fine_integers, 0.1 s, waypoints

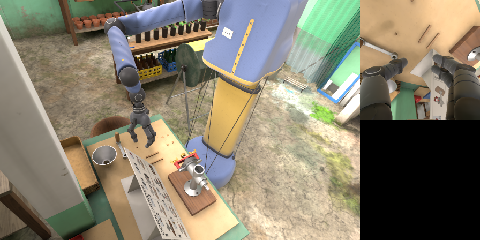R 760 -98 1013, 18 27 -95, -24 94 22, 60, tips 0 -42 177, 15 40 178, -15 41 178. Base. Camera 1257 466 1964, -57 -39 -72, -64 76 9
75960,-9795,101344,-3238,28920,3696,6018,0,-4221,17666,1517,4033,17829,-1517,4061,17817,0,0,0

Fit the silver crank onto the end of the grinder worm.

80437,-15258,99937,-8434,29118,1190,5987,0,-4246,17632,1517,4010,17739,-1517,4045,17757,-1,1,3
